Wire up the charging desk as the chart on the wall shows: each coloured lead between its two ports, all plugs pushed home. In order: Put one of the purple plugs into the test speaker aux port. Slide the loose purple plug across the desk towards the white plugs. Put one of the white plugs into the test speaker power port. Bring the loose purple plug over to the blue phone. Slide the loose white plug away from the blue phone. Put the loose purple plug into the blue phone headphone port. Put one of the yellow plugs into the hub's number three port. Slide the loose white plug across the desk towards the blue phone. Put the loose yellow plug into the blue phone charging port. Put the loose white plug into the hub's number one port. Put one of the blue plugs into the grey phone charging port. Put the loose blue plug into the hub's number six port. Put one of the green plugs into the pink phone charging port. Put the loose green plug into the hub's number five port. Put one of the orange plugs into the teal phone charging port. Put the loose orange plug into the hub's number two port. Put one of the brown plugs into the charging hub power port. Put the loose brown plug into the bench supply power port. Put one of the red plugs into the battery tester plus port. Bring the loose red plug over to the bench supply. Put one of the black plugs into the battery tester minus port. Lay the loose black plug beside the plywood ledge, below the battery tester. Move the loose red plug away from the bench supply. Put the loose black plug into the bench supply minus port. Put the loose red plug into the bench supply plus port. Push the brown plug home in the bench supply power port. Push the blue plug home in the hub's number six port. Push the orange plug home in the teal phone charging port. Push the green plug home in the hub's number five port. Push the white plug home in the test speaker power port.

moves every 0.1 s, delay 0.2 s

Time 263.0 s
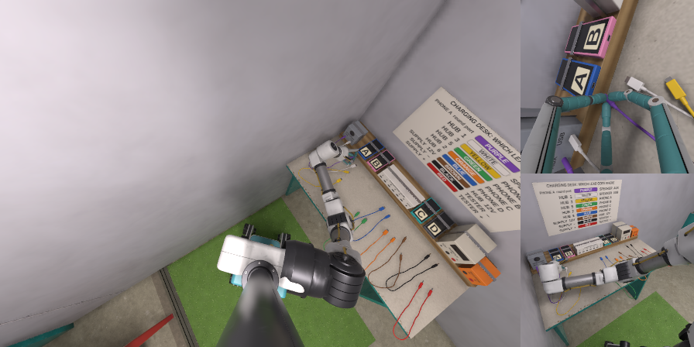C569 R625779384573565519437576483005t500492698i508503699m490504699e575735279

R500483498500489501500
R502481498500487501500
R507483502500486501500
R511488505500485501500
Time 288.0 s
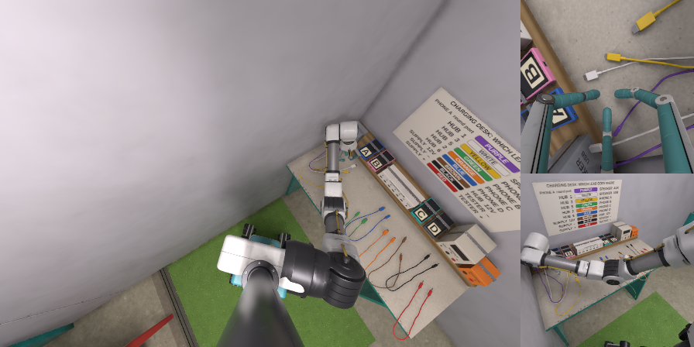C569 R614776381530595496421527554028t500480699i518510700m482510699e566725298

R506499502504521509500
R507499502503520510500
R507500502503520510500
R508499502504520510500
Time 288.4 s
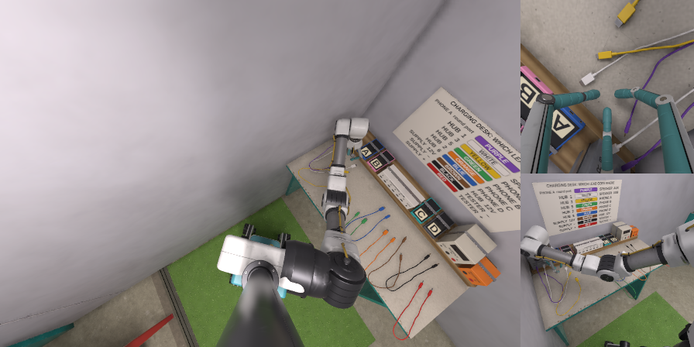C569 R616776382517598494434516573028t500480699i518510700m482510699e568720303

R507500502504521510500
R505499501503517508500
R502499500502511505500
hold
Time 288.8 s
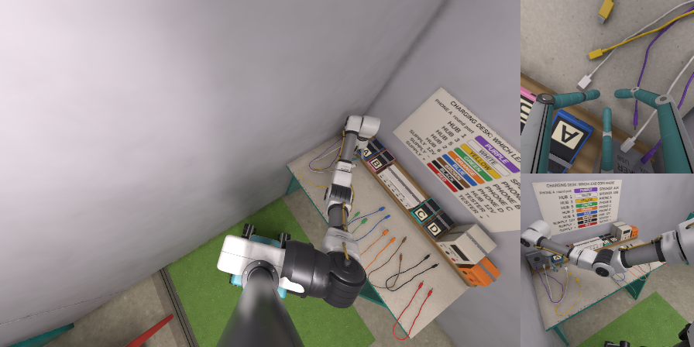C569 R618776383504600496451506587028t500480699i518510700m482510699e570714307

R499500499
hold
hold
R504502491500503499500t500497500i503501500m497502500
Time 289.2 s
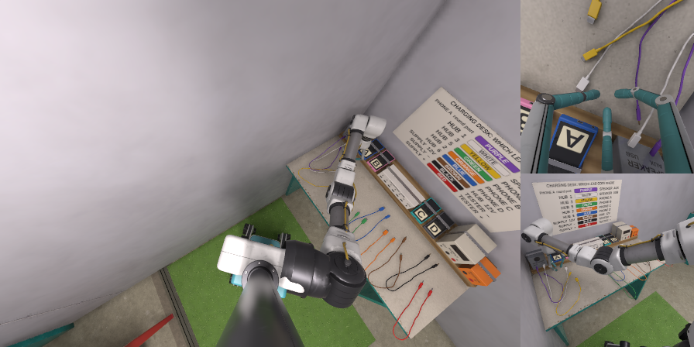C569 R618776383501600497457503590028t500480699i518510700m482510699e570714307

R510505482500505499500
R516513473500508499500i502501500m498501500
R518519471500508499500
R514525477500506499500
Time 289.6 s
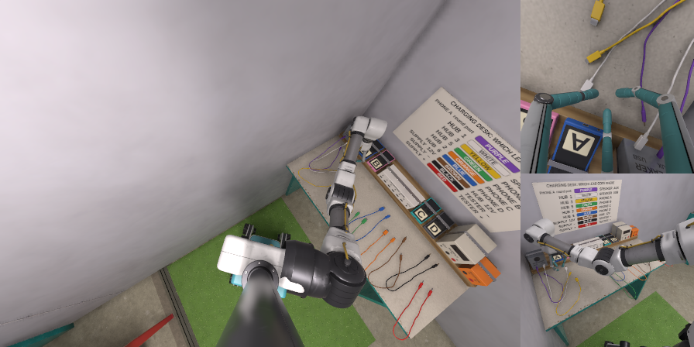C569 R621778379501600497461504592034t500477699i520511700m480512699e571717304

R509524488
R503517496500501500500
hold
R499504499
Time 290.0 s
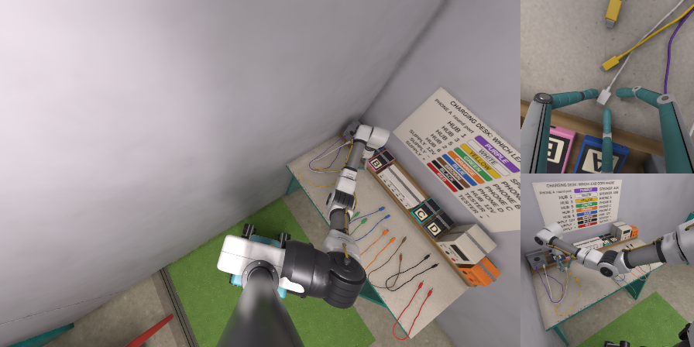C569 R625785373502600497466504594032t500477699i520511700m482511699e572721300

Rt500502501i497499500m501499501
Rt500504501i495497500m503498501
Rt500505500m504497500
Rt500505500i496498500
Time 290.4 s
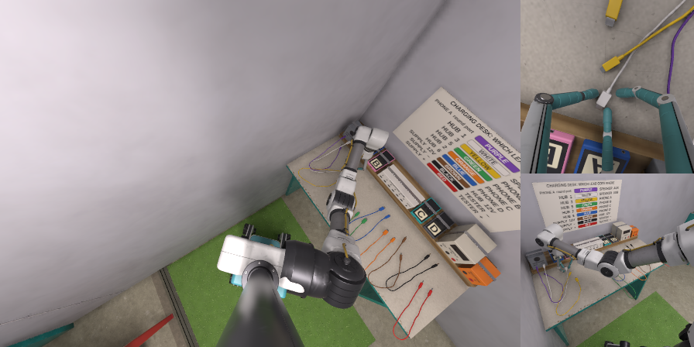C569 R625786374502600497466504594029t500479700i519511700m483510700e573721300

Rt500506498i495497498m506496498
Rt500507498i493496498m508495498
Rt500506498m508495498
Ri495497499
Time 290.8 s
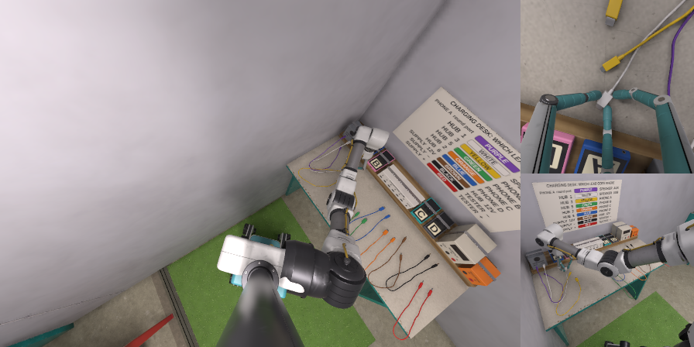C569 R625786373502600497466504594018t500484699i513508699m487508699e573721300

R499500498500501500500t500504499i497498499m504496499
R500500494500504500500i498499499m503497499
R501500488500508500500t500503499m502497499
R503500480500513500500t500502500i500499500m501498500
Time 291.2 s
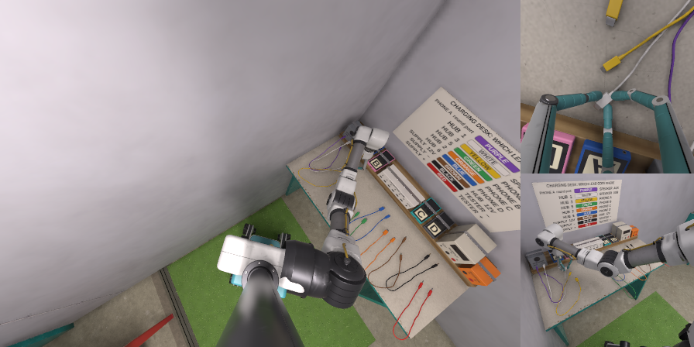C569 R625786373502600497468504595016t500484699i512507699m489508699e572721300

R504500474500517500500
R504500469500520500500i501500501m500498500
R503501468500521500500
R502501467499521500500
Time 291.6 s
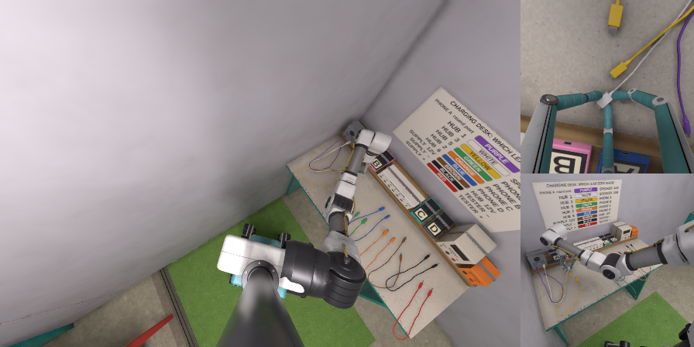C569 R627786366501600497484503599017t500484700i513508699m489509699e571726295

R501501468499520500500
R500501472499516500500
R499501478t500501500
R499501486t500499500i502500500m498499500
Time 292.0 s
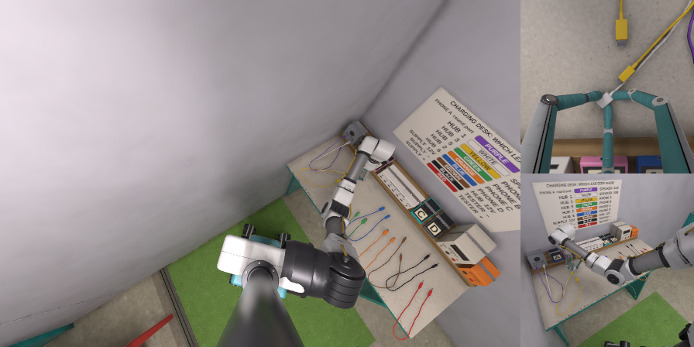C569 R628786356500600497507503600017t500484700i513508699m488509699e568731290

R499501493500502500500t500495500i505502500m494501500
Rt500493500i507503500m492503500
Ri507504501m492503501
Ri506503501m493503501
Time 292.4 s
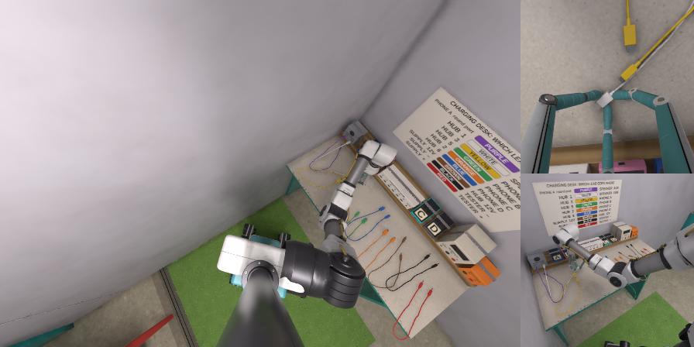C569 R628786352500600497511503599025t500479700i516509699m485509699e567733288

R498500500i505503501m495503501
R498498500m495502501
R498495500i504502501m496502501
R499486500
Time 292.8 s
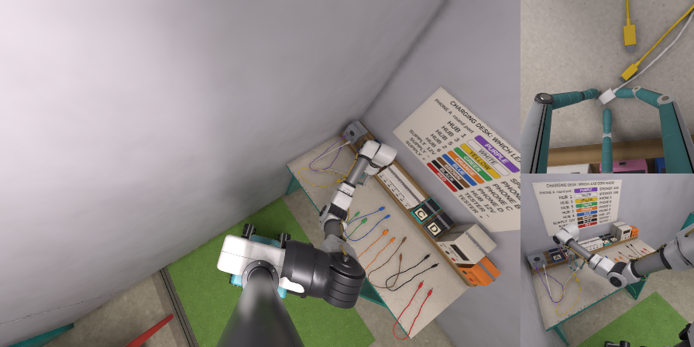C569 R627786352500600497512503599035t500477700i521512699m479512699e567733288

R499480499i499499500m501500500
R499482499i498499500m503499500
R499490499
Ri498499500
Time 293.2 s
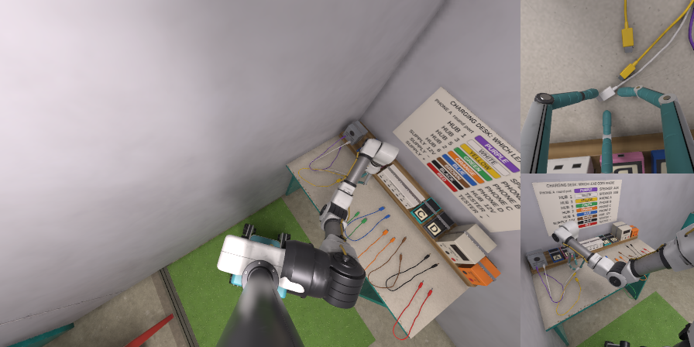C569 R627781352500600497511503599036t500477700i522513700m478513700e567732289

hold
hold
R498495500499492497500t500503500i497498500m504498500e501499502
R498491500498485494500t500506500i495497500m505497500
R496488500497479492500i495497500m505497500
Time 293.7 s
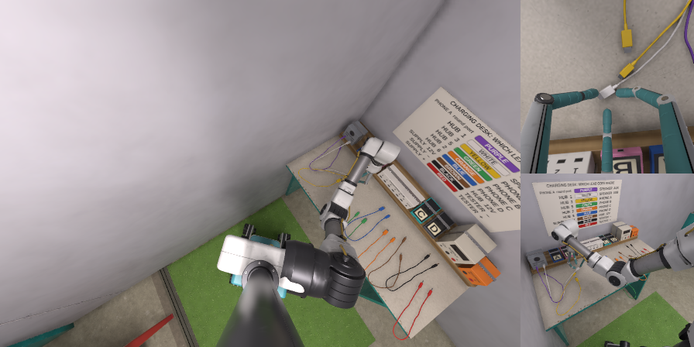C569 R627780352500600497511503599034t500477700i520512700m480512700e567732290

R496488500497477492500t500506500i495497500m505497500
R495488501497477492500t500506500i495497500m505497500
R495489502497477492500t500506500i495497500m505497500
R493490504497477492500t500506500i495497500m506497500
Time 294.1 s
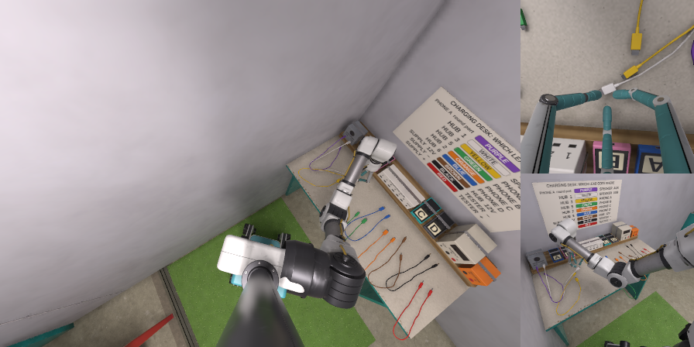C569 R627776352509599495489506599018t500485700i514508700m486508700e568734287

R493491506498477492500t500504499i495497498m505497498
R491493507498477492500t500506498i492495497m508495497
R491494508498477492500t500501500i499500500m500499500
R490496508497477492500t500499501
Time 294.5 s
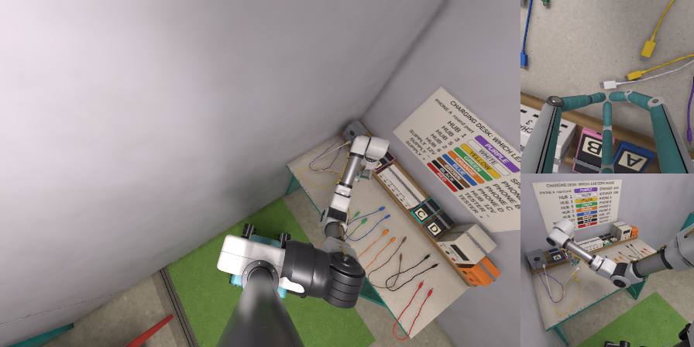C569 R626772354520598496464512592003t500492699i507504699m493504699e568735283

R491498508497477492500
R490499509498477492500
R490500509498477492500m500501500
R490500509498477492500
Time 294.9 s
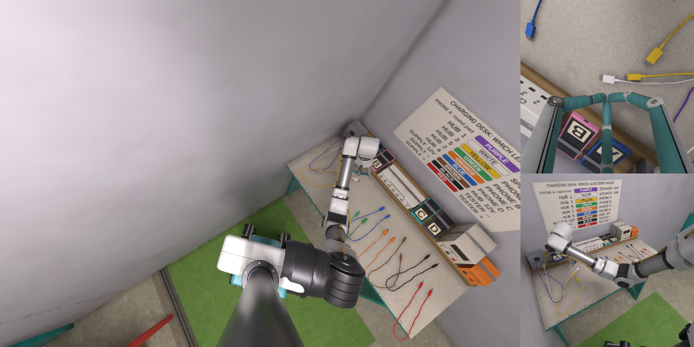C569 R624771357530595499442519579003t500492700i507504699m493504699e570737280

R491501509497477492500
R490501509497477492500
R491501509497477492500
R491501509498477492500
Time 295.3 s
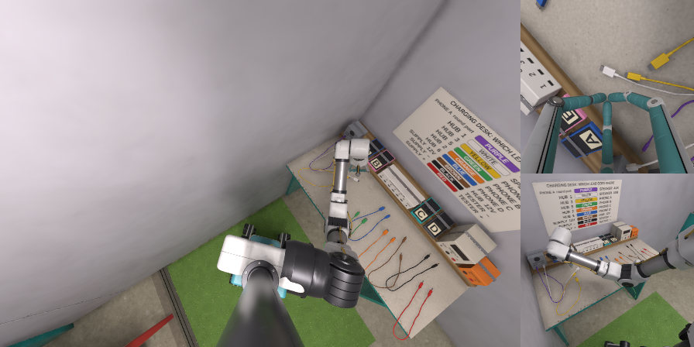C569 R622771361538592505425527561003t500492700i507504699m493504700e572739275

R491500509498477492500
R491501508498477492500
R491501508498477492500
R491500508498477492500
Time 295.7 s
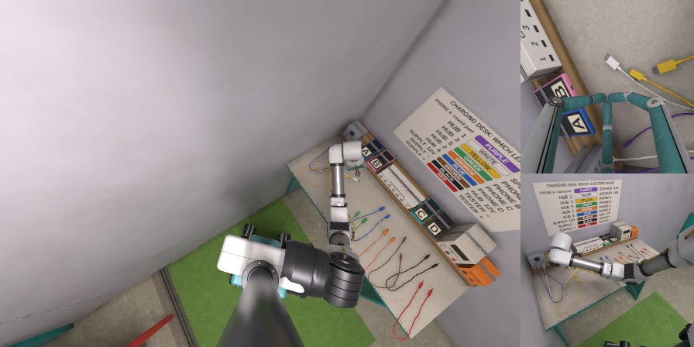C569 R620771365544589514415536538003t500492700i507504699m493504700e576739270

R491501508498477492500e512500486
R492501508497477492500e513499486
R491501509498476492500e514498486
R492500509498476492500
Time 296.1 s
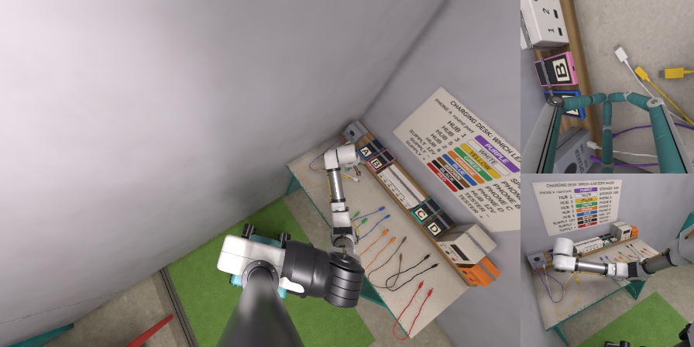C569 R617770369547585523412545514003t500492700i507504699m493504700e580740265

R492501508498477492500
R492500508498477492500
R492501508497477492500
R492501508497477492500
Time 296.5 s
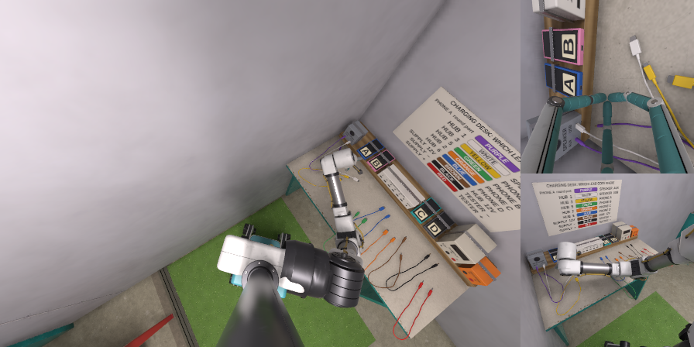C569 R615770372548581534416554489003t500492700i507504699m493504700e585739261

R493502508497477492500
R493502508498477492500
R493502508498476492500
R494502508498476492500
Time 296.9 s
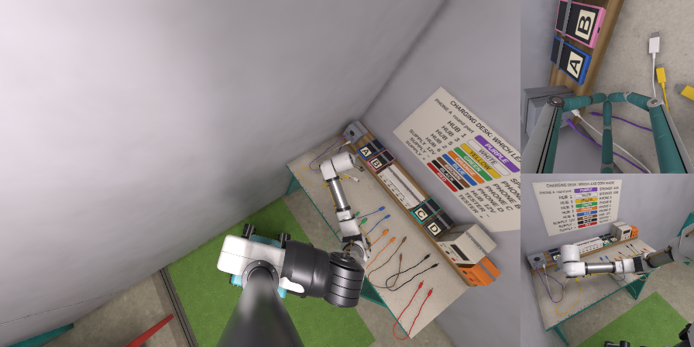C569 R613770376545578543428560466003t500492700i507504699m493504700e591736257

R494503508498477492500
R494504509498477492500
R493505510498478492500e516488493
R491509515498480494500e510492500
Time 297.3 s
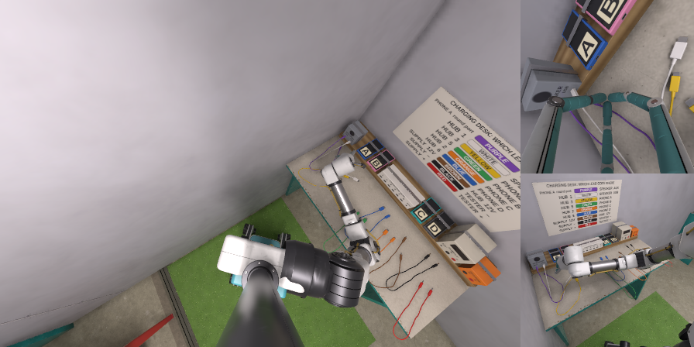C569 R610771380539575553446565447003t500492700i507504699m493504700e598732253

R488514520498485495500
R487518523499490497500
R486518522
R490513515
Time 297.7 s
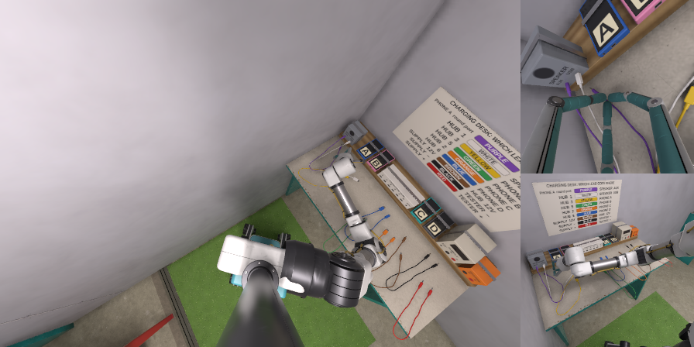C569 R607774386533574558463567436003t500492700i507504699m493504700e599731255

R494507507
hold
hold
hold
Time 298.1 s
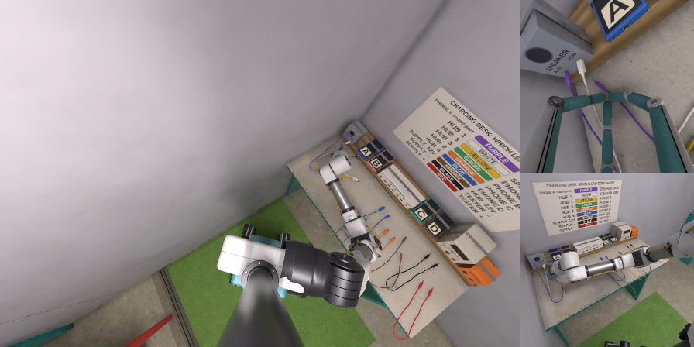C569 R604778390532574559465567434003t500492700i507504699m493504700e596732258

R499509499499501501500
R499517500498501501500
R499522500497501501500
R500520500498501501500
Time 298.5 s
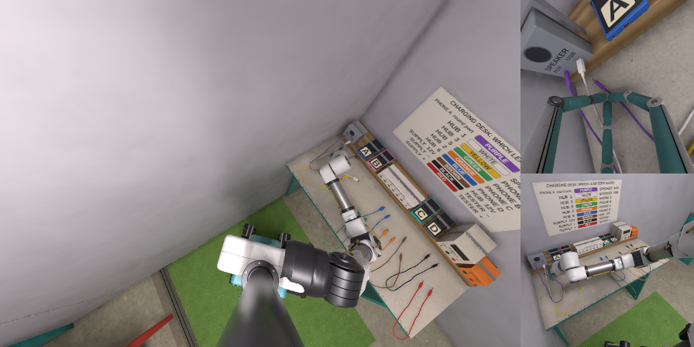C569 R604781391531575558464566434003t500492700i507504699m493504700e596732259

R501514495498504501500
R503507490499509501500
R505503485499514501500
R508502481499518501500
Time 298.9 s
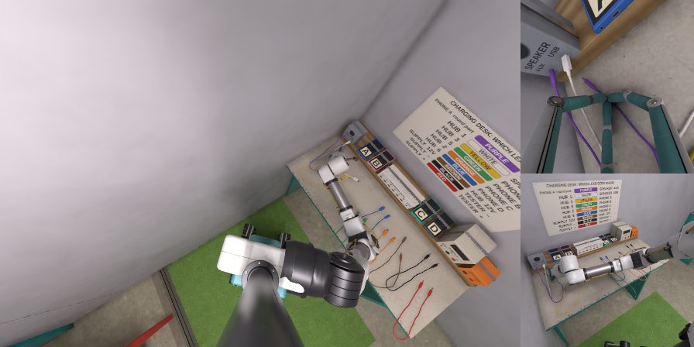C569 R605786390533577555461564434002t500492700i506503699m493503699e594733259

R510502479499520501500i502502501
R511502478499521501500m501503501
R511502478499522501500
R512502478498522501500i503503502m501504501e485508505
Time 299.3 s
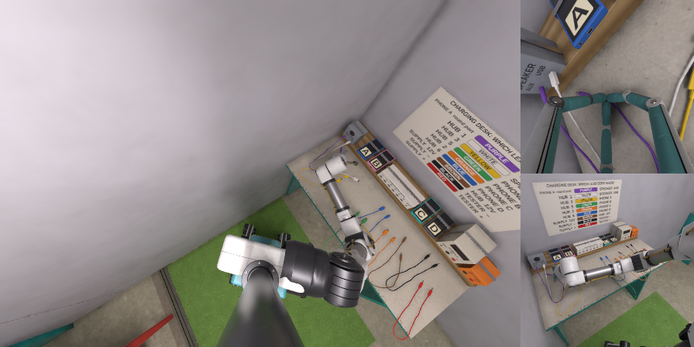C569 R609786383542577547447563444002t500492700i506503699m492502699e591736259

R513502478498523501500
R514502479498522501500
R515502480499523501500i504504502m501505501
R517502481499522501500
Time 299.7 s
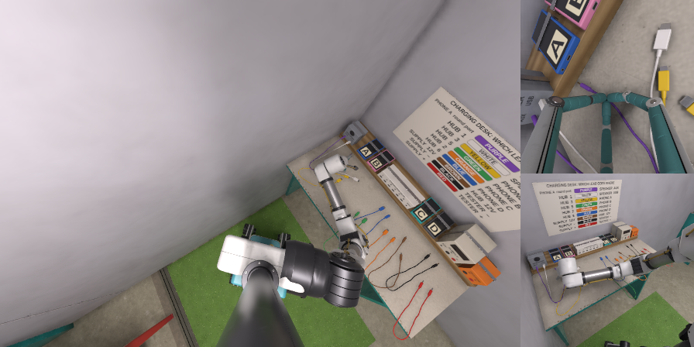C569 R614786376551579535434562458002t500492700i506503699m493502700e586738261

R518502482498522501500m500505500
R519503483498522501500i504504501
R520503484498522501500
R519503486498521501500
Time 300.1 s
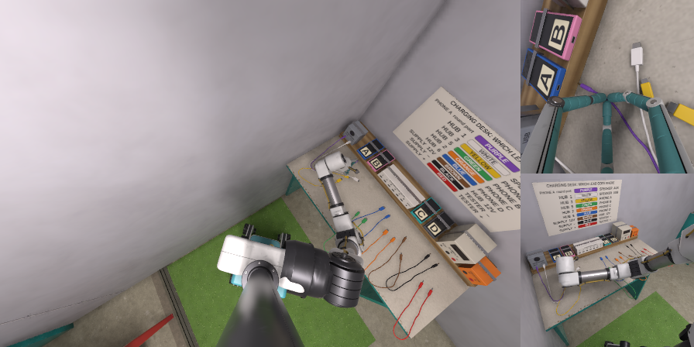C569 R620785369557580521424560475003t500492700i506504699m493504699e583739264

R517503488499518501500i504504502
R514503490499514501500i504503502
R509503493499509500500i505503502m500503502
hold
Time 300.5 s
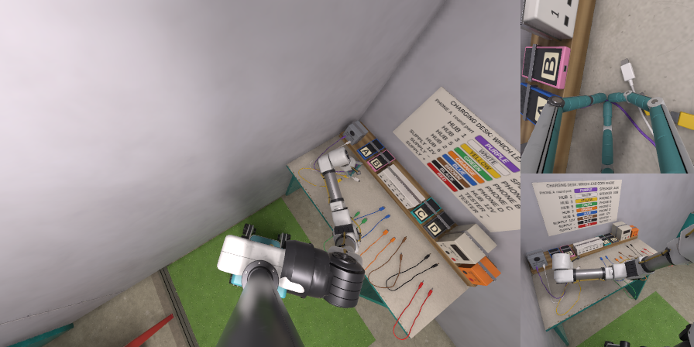C569 R626785365559581508420559491003t500492700i507504699m493505699e581738269

hold
hold
R501499497m499503501
R501494497t500497500i506505502m496505501
R504491497500503495500t500492500i511508502m490508501
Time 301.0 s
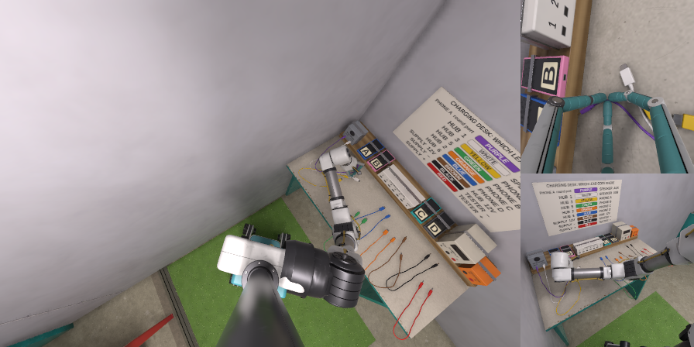C569 R628785364559581505420559494003t500492700i508504699m494504699e581738270

R507489498500506490500i510507501m490507501
R509488499500509486500i502501499m496500499
R510488500500510484500i497497498m500497499
R510489499500509485500m502496499
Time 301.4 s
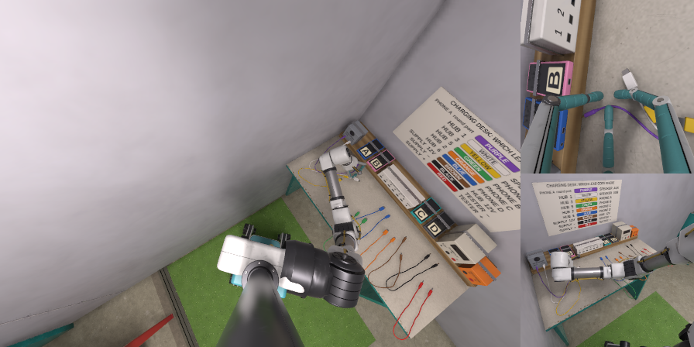C569 R629782363564577502423564497026t500484700i519512701m484512701e580737272

R509491499500508487500
R505494499500505491500i499499500
R502497499
hold
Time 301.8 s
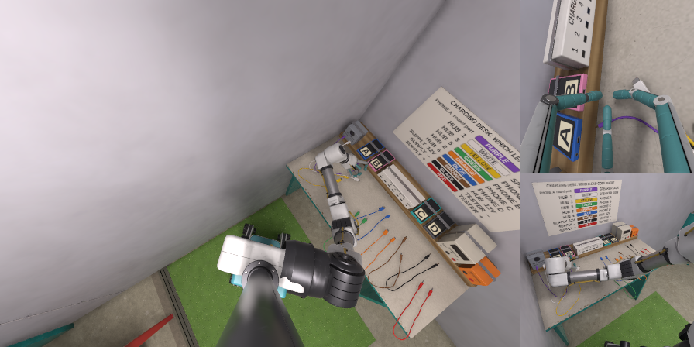C569 R634778363575566495435575504020t500484700i515509699m486508700e579736276

hold
hold
hold
R498500500500493500500
R497500501500485500500
